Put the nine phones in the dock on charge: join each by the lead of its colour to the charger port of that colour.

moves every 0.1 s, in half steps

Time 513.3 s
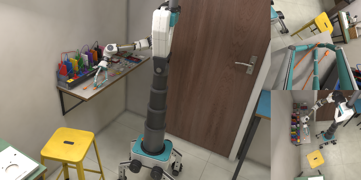C531 R434727634475567430407463498015t500486700i512507699m487507700e541658697

R506500502484512506500
R506500502482514508500
R504500502t500500501
hold
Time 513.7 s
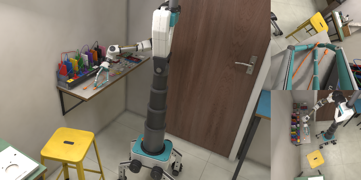C531 R434727635468559426409460507016t500485700i512507699m487507700e546660696

hold
Rt500503500i497499500m503498500
Rt500506500i496498500m505497500
Rt500506500i496498500
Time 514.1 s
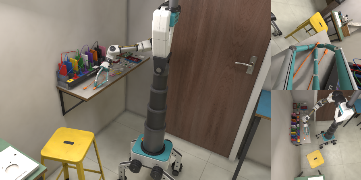C531 R434727635467559426409459508011t500489700i510506700m490506700e547660696

Rt500506500i496497500m505497500
Rt500506500i496497500m505497500
Rt500506500i496498500m505497500
Rt500507499i495497500m506496499
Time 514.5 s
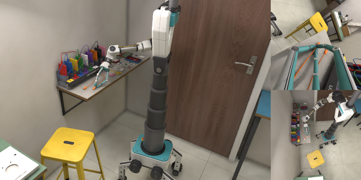C531 R434727635467559426409460508002t500494701i507504700m493504701e547660696

Rt500508499i494497500m507496499
Rt500504498i493496499m503497498
Rt500506498i495497498m505496498
Rt500512496i489493495m512492495
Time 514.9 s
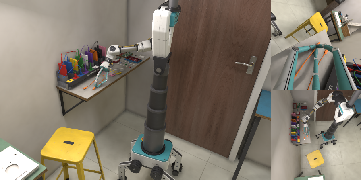C531 R434727635467559426409460508001t500494702i506504701m493504701e547660696

Rt500517493i483490492m518490492
Rt500519492i480488490m521487490
hold
hold
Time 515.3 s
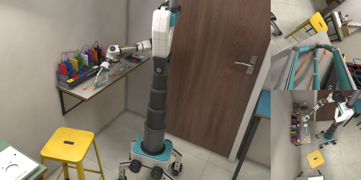C531 R434727635467559426409459508000t500495701i506503701m494505701e547660696

R506480504504502498500t500524489i473484486m527483486
R510460512510502496500t500526488i471483484m530481484
R515432524520502492500i470483484
R517414532526502489500m530481484
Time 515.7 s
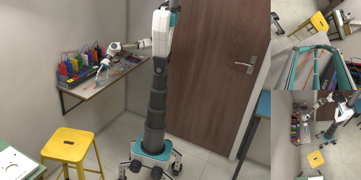C531 R436720638468565431408462506000t500496701i504503701m494505701e548657700

R517400546534504485500
R513394558538504483500
R508394568542504481500
R506396572543504479500
